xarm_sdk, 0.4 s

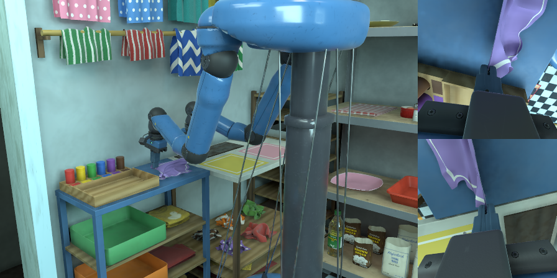R 566 -113 794, 14 0 -99, 99 0 14, 2. L 566 101 794, 15 0 -99, -99 0 -15, 2. Base. Camera -748 1151 1323, 66 -71 -24, -73 -68 -1
right.set_servo_cartesian([565.6, -113.4, 793.9, 171.7, 0.1, 90.0])
right.set_gripper_position(16)
left.set_servo_cartesian([566.1, 100.6, 794.4, -171.5, 0.2, -90.0])
left.set_gripper_position(16)
base.move(0.0, 0.0, 0.0)

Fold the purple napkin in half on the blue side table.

right.set_servo_cartesian([603.9, -113.5, 775.8, 176.0, 0.2, 90.0])
right.set_gripper_position(4)
left.set_servo_cartesian([604.8, 100.9, 776.4, -175.9, 0.0, -90.0])
left.set_gripper_position(26)
base.move(-0.1, -0.2, 0.0)
